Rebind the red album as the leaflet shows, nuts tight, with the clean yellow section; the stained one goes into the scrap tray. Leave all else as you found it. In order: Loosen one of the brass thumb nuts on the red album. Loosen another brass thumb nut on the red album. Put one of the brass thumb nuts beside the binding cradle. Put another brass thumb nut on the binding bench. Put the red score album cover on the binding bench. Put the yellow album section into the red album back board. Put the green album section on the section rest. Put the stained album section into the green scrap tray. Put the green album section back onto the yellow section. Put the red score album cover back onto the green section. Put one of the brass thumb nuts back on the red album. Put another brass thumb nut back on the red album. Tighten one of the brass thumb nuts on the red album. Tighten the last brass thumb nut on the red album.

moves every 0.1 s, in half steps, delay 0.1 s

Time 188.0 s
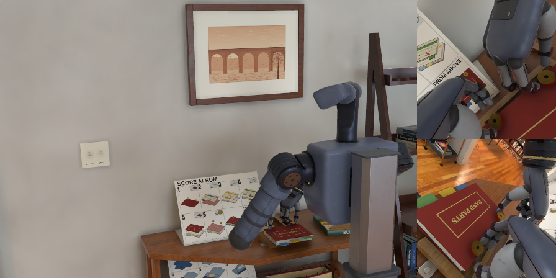C512 R589711751501600501420501440031t515524624i524569625m506570625r490540566l478539559e677656735 L562711742501600500526500404035t509480625i524430625m506430625r490460565l478460558e526687653

R502498500500474500500 L507498503500474502500t510491499
Lt509489499
Ri500498500 Lt508487499l501501500
R500502502500500500500 L499500506498500502500t506486498
L499500506t504486498
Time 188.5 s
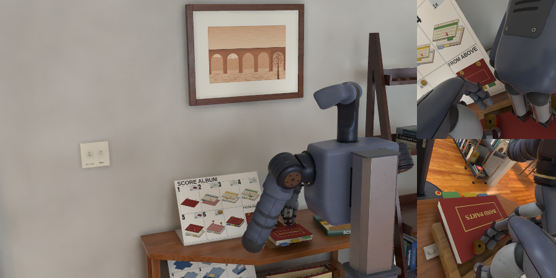C512 R589711750500600500442500419032t515524624i524572625m506570625r490540566l478539559e668654736 L563711741501600501554500416037t516482625i524430625m506430625r490460566l478461559e535690655

Ri500497500 Lt502485498
Lt500485498
Ri500496500 Lt499486498
Ri500499500 Lt498492498
Ri500501500 Lt496495499
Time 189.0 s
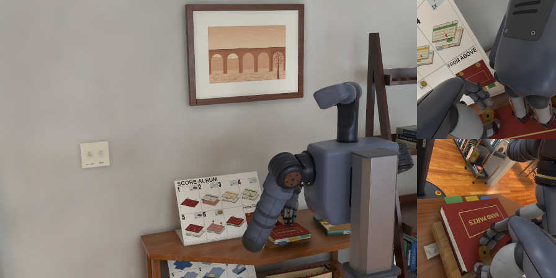C512 R589711751500600500442500419031t515524624i524569626m506570625r490540566l478539559e668654736 L563711742500600500554500416025t520471624i524430625m506430625r490460566l479461559e536690656

Rt500505500i500494500m500495500 Lt495500500i500504500m500505500
Ri500494500 Lt495503500
Rt500505500i500494500m500495500 Lt496503500i500504500m500505500
R500500500500502500500t500504500i500498500m500495500 L498500498500502500500i500504500m500505500
R500500500t500504500m500495500 L500500498500504500500t499501500i500504500m500505500
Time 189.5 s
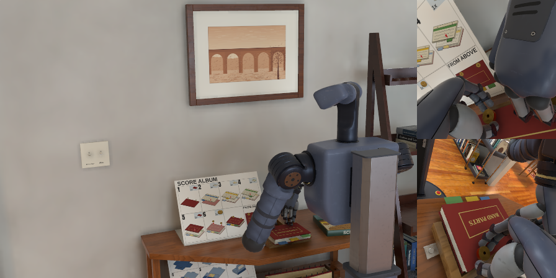C512 R589711750500600500442500419021t515528624i524564626m506564625r490540566l478539559e669654736 L563711742500600500554500416024t516474624i524434625m506435625r490460566l479461559e536690656

R500500500500504500500t500499500m500498500 Li500504500m500505500
R500500500500506500500t500504499i499495499m500499499 L500500500500506500500i500504500m500500499
R500500502500512500500t501509497i499493498m500497498r500500498l501500498 L500500500500512500500i500504500m500500499
R500500502500524500500t501513496i499492497m500495497r500500497 L502500500500524500500i499505500
R500500500500544500500t501511497i499493498m500495498l501500497e544506496 L502500500500546500500t500496500i499501500m500503500
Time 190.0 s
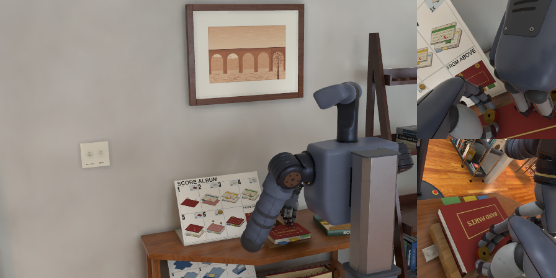C512 R589711750500600500437500422019t515529624i524563626m506563625r490540565l479539559e670655736 L562711742500600500549500413021t515475624i524439625m506438625r490460566l479461559e534690655

R500500500500566500500t501508498i499494498m500496498r500500497 L502500500498566500500t500492499i499503499m500505499r500500498l500499498
R500500500500582500500m500497499r500500497l501500498 L500500498498582500500t501488498i499505498m500506498r500500497l500500497
R500500500500590502500t502509498m500496499r500500497l500500498 L500500498500592498500t500489497i499506497l501500497e413448492
R500500500500592502500t502510498r500500497l500500498e555518478 L500500500502592498500t500488497i499508497m499508497r500500497l501499498
R500500500500590500500t502511497i498493498m500495498l500500498 L500500500500590498500i499508498r500500497l501499498
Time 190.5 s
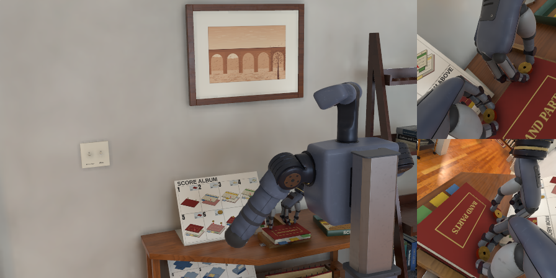C512 R589711751501600500403501474018t515530624i525562625m506563625r490540561l479539555e685657733 L563711742499600499487499401018t516472624i524440625m507439625r490460563l479461557e517682653

R500500498500590500500t502512497r500501497l500501498 L498500500500590498500t499488497l500500498
R500500498500592500500l500501498 L498500500500592498500r500500497l500500498
R500500500500596500500 L498500500500596498500
R500500500500604500500 L496500501500602498500i498506498r500499497l500499498e509474561
R498500500502610500500r499501499l500501499 L496500501500608498500
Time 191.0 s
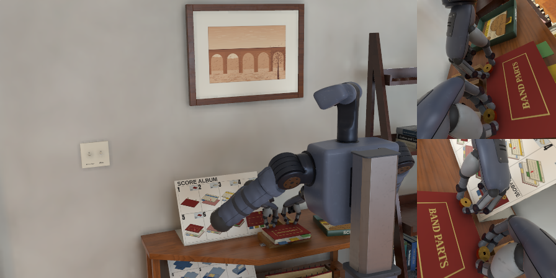C512 R589711750500600499424500565018t515530624i524562626m507562625r490541557l479541552e686670724 L563711742499600500411499454017t516472624i524440626m506440625r491460559l479460553e507668665

R498500500502610498500 L496500501500610500500
R498500500500600498500 L496500503500600500500t498489497i499508498r499499499l500499499
R498500500500562498500r500502499 L498500502500562498500
R500500498
Lt497488497r500499499
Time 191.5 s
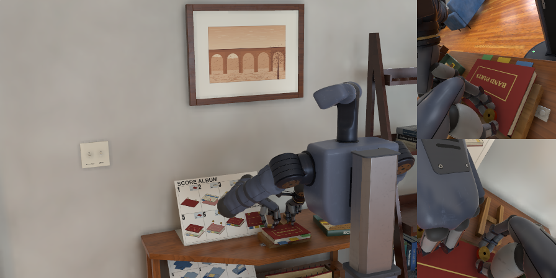C512 R589711751499600500492500600018t515530624i524562626m507563625r490542556l478542551e670679716 L563711742501600500404501529017t516472624i524440626m506440625r490458557l478458551e514663679

hold
R500500498500500498500t502508498i499495499m500496499 L498500500t498492498i499505498m500505498
Rt500502500i500498500m500499500 Lt500497500i500501500m500501500
Rt500499500i500501500m500501500 L498500500500500502500t501501500i500499500m500499500r500501500
R500500498500498500500t500498500i500502500m500502500 L498500500500498502500t501502500i500498500m500498500
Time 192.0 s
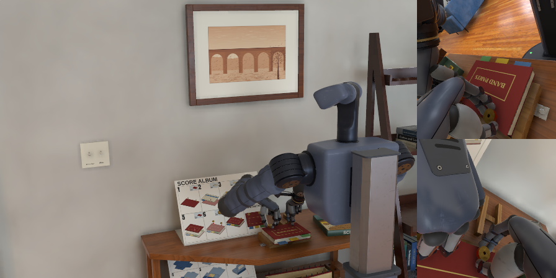C512 R589711751500600500492500600019t515529624i524563626m507564625r490543556l478542551e670679717 L563711742501600500404501529018t515473625i524439626m506439626r490458556l478458551e514663680

R500500500500488500500t500497500i500503500m500503500 L500500500500490500500t500504500i500497500m500497500
R500500500500456500500t500495500i500505500m500504500 L500500500500456500500t500504500i500495500m500495500r500500501l500500501
R500500500500422500500t500496500m500504500r500499502l501498503 L500500500500420500500i499490499m500493500r500501504l501502503
R502500500500400500500i499503499r500498506l501498506e580454536 L500500498500400500500t499500500i499493499r500501503l500502505
R502500500500394500500r500498504 L502500498500394500500i500497500m501497500r500501506l500501504
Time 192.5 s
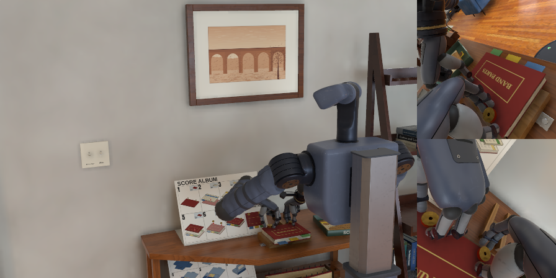C512 R588711750501600500452500588029t515525624i524569626m507569625r490542557l479540553e682673721 L562711742499600500401499488030t516477624i524431626m506432626r490459559l479460553e508667668

R502500500498396500500t500499500r500499506l500500502 L502498500502398500500l500500502
R502500502498402500500r500499505l500500502 L502498500502404500500i500501500r500500504l500500502e511544439
R502500502498408502500 L502500500502408500500r500500502
R502500502498412502500e497444537 L502500500502412500500r500500502l500500502
R500500502498414500500r500500501l500500502 L500498502502414500500e551548476
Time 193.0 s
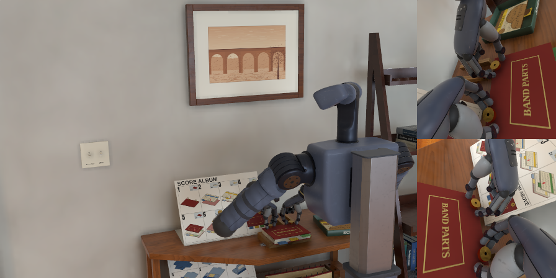C512 R589711750501600501403501523031t515524624i523570625m507570625r490540565l479539558e690661730 L563711742500600499443499418031t515476625i524430626m507430626r490460564l478460557e509675655

R498498502498414500500 L502500500500414500500
R498498500498412502500 L500502500498412500500l501500501
R500500500498406502500 L500500500498406502500
R500500500500398500500 L502500500500398502500
R498498500500424500500 L504500499500424502500l500501501
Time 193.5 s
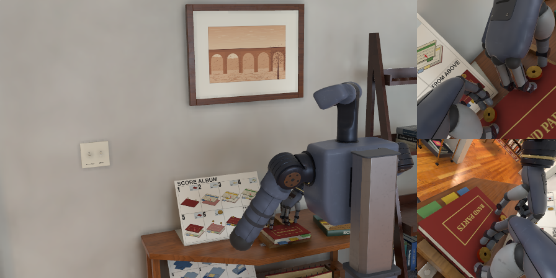C512 R589711750500600500424500435031t515524624i523570625m507569625r490540566l478539559e673653737 L562711742501600500532500405031t515476625i524430626m507430626r490460566l479460559e532689654

R498498500500466500500 L502500500498466502500
hold
hold
Rt500501500i500499500m500498500 Lt500498500i500502500m500503500
Rt500505500i500496500m500495500 Lt500494500i500506500m500506500
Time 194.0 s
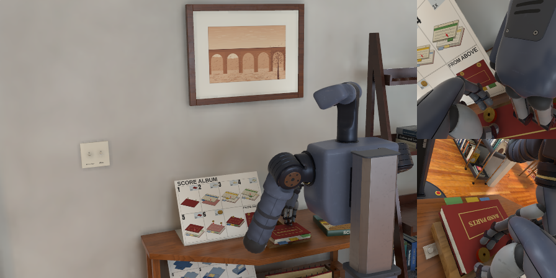C512 R589711750500600500442500418031t515524624i523570625m507569625r490540566l478539559e669653737 L563711742500600500554500416031t515476625i524430626m507430626r490460566l479461560e537691656

R500500500500502498500m500495500 L500500500500502500500
Rt500504500i500496500m500495500 L500500500500504500500t500495500i500506500m500506500
R500500500500504500500t500499500i500496500m500495500 L500500500500504500500t500500499i500506500m500506500
R500500500500506500500i500496500m500495500 L500500500500504500500i500506500m500501500
R502500500500510500500i500496500m500500499 L502500498500510500500t500495499i499502499m500503498l500500499
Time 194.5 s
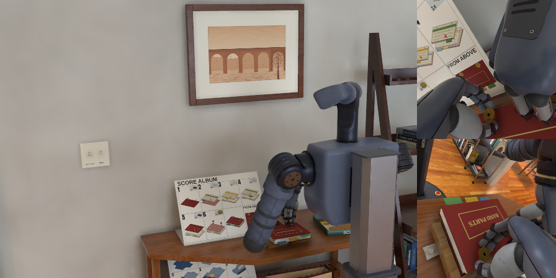C512 R588711751500600500440500420022t515526624i523564625m507563626r490540566l478539559e669653737 L563711742500600500552500415020t515472624i524438626m507437627r490460566l479461560e536690656

R502500500500520500500i500496500 L502500498500520500500t501489498i499503498m499504497r500499498l500500498
R502500500500540500500i500498500 L502500498500540500500t501485497i499505498m499506497r500500497l501500497
R500500500500562500500t500505499m499496499e560506493 L500500500500562500500t500489497m500505498r500500497e434476484
R500500502502580502500t501510498i499497499m499493499r500500497l501500498 L500500500500580500500r500500497l501499497
R500500500502590502500t501513497i499495498m500492498 L500500500500590500500t500489497i499507498m500506498r500500497
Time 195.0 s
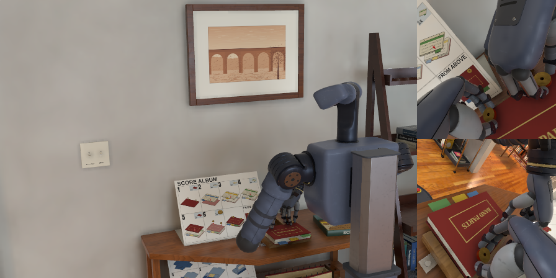C512 R589711750501600500415501448020t515527624i524561626m506563625r490540566l478539559e681654736 L563711742499600500517500401017t515470624i524437626m506437625r490460563l479461557e523686652

R500500500500592500500t501511497r500500497l501500497e555534469 L500500500500592498500r500500497l501500498
R502502500498590500500r500500497 L500500500500590498500r500500497l500500498
R502502500500590500500r500500497l501500498e522542467 L500500500500590498500i499506498l500500498
R502500500500592500500m499493497r500500497l500500498 L500500500500592498500
R500500500500596500500r500500497l500500498 L498500500500596498500r499499498l500499498
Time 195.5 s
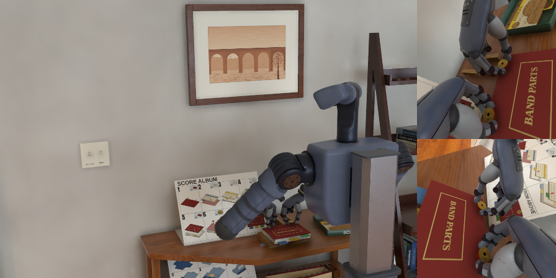C512 R589711751501600500405501530017t515529624i524561625m507562625r490540561l479539556e690664727 L563711742499600500437499423017t515470624i524438626m506437625r491460559l479460553e507672657

R500500500502602500500 L498500500500602498500
R500500500502608500500r500501498l500501498 L500500500500606500500
R500500500500610498500 L500500500500610500500r500499499l500499499
R500500500500606498500 L500500500498606500500
R500500498502570498500r499501498l500501498 L500500500498570498500
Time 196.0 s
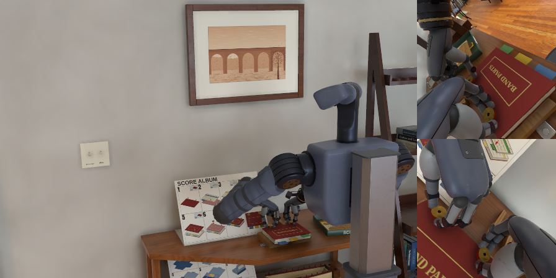C512 R589711751499600500471500596017t515529624i524561625m506561625r490541558l479540553e674679717 L563711742500600501400500509017t515470624i524438625m506437625r490459557l478459551e512664677

Lr500498499
R500500498499506496500t501509498i499497499m500494498r500501499 Lt500490497m500505498
R500500498500502498500t501507499m500495498r500502499 Lt500492498i499505498m500504498
hold
Rt501505499i500498499m500496498 Lt500493499i499504499m500503499
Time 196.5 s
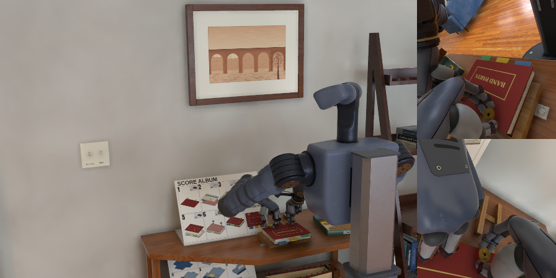C512 R589711751500600500492500600018t515528624i523561625m506562625r490543556l478541551e670680716 L563711742500600500404500529018t515470624i524438625m506437625r490457556l478459551e514663680

Rt500502500i500499500m500498500r500499500 Lt500497500i500501500m500501500
R500500498500498500500t500499500i500501500m500501500 Lt500501500i500499500m500499500
Rt500498500i500502500m500502500 Lt500502500i500498500m500498500
R500500500500494500500t500497500i500503500m500503500 L500500500500494500500t500503500i500497500m500497500
R500500500500462500500t500496500i500504500m500504500e536484518 L500500500500462500500t500504500i500496500m500496500
R500500500500426498500t500498500i500506500m500506500r500499504l500500503 L500500498500426502500t500504500i500495500m500495500r500501502l501502502
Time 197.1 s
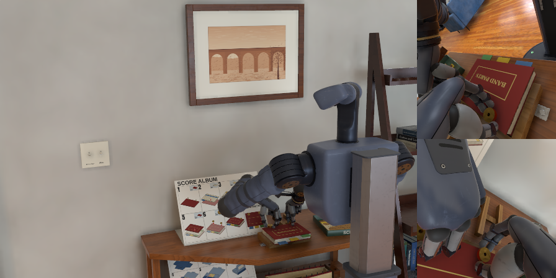C512 R588711751500600500486500599024t515526624i524564625m506565626r490542556l478541551e670680716 L563711742500600500403500524024t515473625i524435625m506434626r490457556l478459551e514663679

R502500500498404498500l500499503 L500500498500404502500t500502500r500502506l500502505
R502500498498394500500r500499507l501498506e578446536 L500498500502396500500r500502504l500502505
R502498500498394502500l500499503 L500498500502394498500r500503504e484528426
R502500502498398502500r500500504l500500503 L502500500502398498500r500502503l501500502e512546433
R502500502498404502500r500500502l500500502 L502500500502404500500r500501503l501500502e533556447
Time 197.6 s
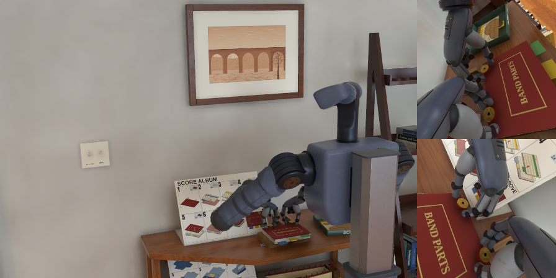C512 R589711750501600500413501549031t515524624i524570625m506570626r490540563l478540556e688668725 L562711742500600499422499438031t515476625i524430625m506430626r490460562l478461556e507669661

R502500502498410502500r500500502 L502500500502410500500
R501498504498414502500r500500502 L500500500500414502500r500500502l500500502
R500498502498414500500l501500501 L500500502500414502500
R500500500500412500500 L500500502500412502500r500499501
R498500500500406502500l500500501 L500500500500406502500r500499501
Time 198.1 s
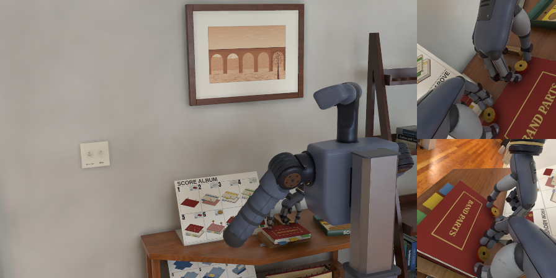C512 R589711751501600500408501460031t515524624i524569625m506570625r490540566l479539559e683656735 L563711742501600500503500400031t515476625i524430625m506430626r490461565l479461559e522685652

R498500500498398500500 L500500500500398502500
R500498500498420500500 L502500500498420500500
R500498500500462500500 L502500500498462502500
L502500498
hold
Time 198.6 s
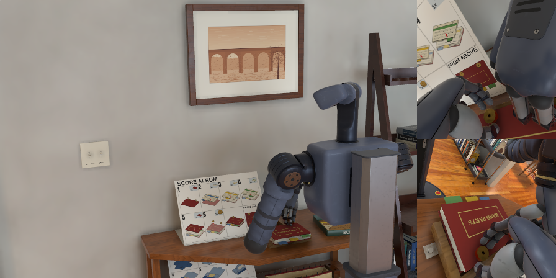C512 R589711751500600500442500418031t515524624i524569625m506570625r490540566l478539559e668653737 L563711742500600500554500416031t515476625i524430625m506430626r490460566l479461559e538691655

Rt500501500m500499500 Lt500498500i500501500m500501500
Rt500505500i500496500m500495500 Lt500494500i500505500m500506500
Lt500494500
R500500500500502500500t500505500i500496500m500495500 L500500500500502500500t500494500i500505500m500506500
Rt500504500i500496500m500495500 Lt500500499i500505500m500506500
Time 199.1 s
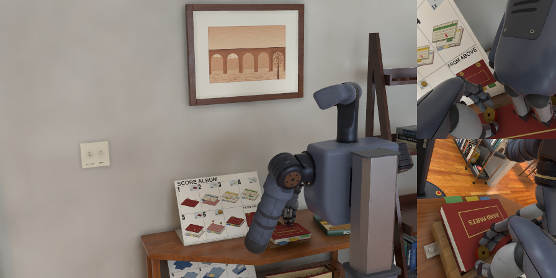C512 R589711751500600500442500419022t515528624i524566625m506565625r490540566l478539559e668653737 L563711742500600500554500416021t515472625i524435625m506436626r490460566l479461559e538691655

R500500500500504500500t500499500i500496500m500495500e505494503 L498500500500502500500i500505500m500506500
R500500500500504500500i500501500m500494500 L498500500500504500500t500497499i499501500m500501499
R500500500500508500500t501503499i500499500m500499499 L500500500500508500500t501490498i499501499m500502498
R502500500500514500500t501508498i499497499m500498498r500500499l501500499 L502500498500514500500t501485497i499503499m500503498r500500497l501499498
R502500500500532500500t501511498i499495499m500497498r500500497l501500497 L502500500500532500500t501484496i499505498m500505498
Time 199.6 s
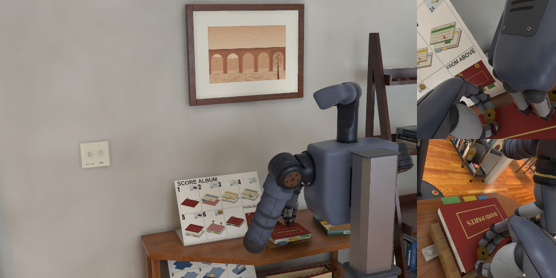C512 R589711751500600500438500422020t515528624i524564625m506561626r490540566l478539559e670653737 L563711742500600500549500413019t515472624i524437625m506438625r490460566l479461559e537691655

R500500500500554500500t501508498i499497499 L500500502500554500500i499506498m500506498r500500497l501500497
R500500500500574500500t502509498i500496499m500495498r500500497l500500497 L500500500500574498500t500487497r500500497l500500498
R500500498500586500500t502510498r500500497l500500498 L500500500500588498500l500500498
R500500498500592502500t503512497i499495499m500495498r500500497l500501498e559522477 L500498500500592498500r500500497l500500498
R500500498500592502500t503513497r500500497l501501498e546540465 L500500500500590498500
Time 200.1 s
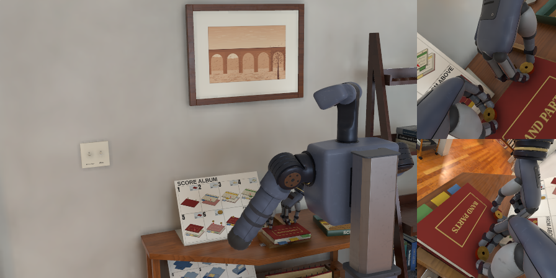C512 R589711751501600500404501473017t514529624i524563625m506561625r490540562l479540555e683655735 L563711742499600499489499401017t515470625i524437625m506438625r490460561l479460555e522685652

R499500496500588500500r500500497l500501498 L500500500500590498500r500499497l500499498
R497502496500590500500l500501498 L500500500500592498500
R498500498502594500500r500501498l500500498 L500500500502594498500l500499498
R496500499502598500500 L500500498500598498500r499499498l500499498
R496500499502606500500r499501498l500501499 L498500500500604498500
